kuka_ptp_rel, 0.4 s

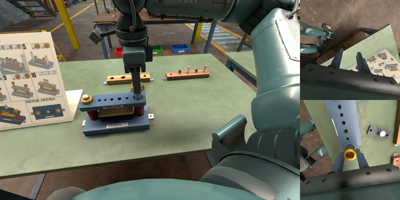R joints 119 47 -97 114 -66 95 2, 381 -173 157, 0 0 -100, 91 -42 0, 35. L joints 136 65 -107 99 113 -113 -35, 389 360 238, 0 0 -100, 94 34 0, 40. Torso joints 298. Base. Head -32 43. Camera 100 -44 381, 62 -39 -68, -53 -85 0

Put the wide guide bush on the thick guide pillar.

R: PTP_REL {A1 -0.33, A2 0.06, A3 -0.14, A4 0.30, A5 -0.37, A6 -0.33, A7 0.14}
R: GRIP(26.4)
